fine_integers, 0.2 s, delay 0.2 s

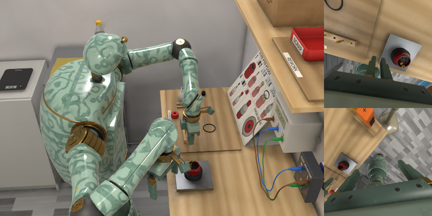R 334 -334 312, 0 0 -100, -50 -87 0, 110. L 421 56 124, -1 0 -100, 20 -98 0, 14. Base. Camera 386 -1090 1216, -6 78 -63, 100 6 -2
33368,-33382,31181,-30334,8158,7,11000,42136,5556,12353,-31223,-3154,94,1395,0,0,0

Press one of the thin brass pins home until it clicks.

33385,-33410,31162,-30321,8153,12,11000,42828,-1498,11873,-30660,-6843,83,1395,-8,1,-3
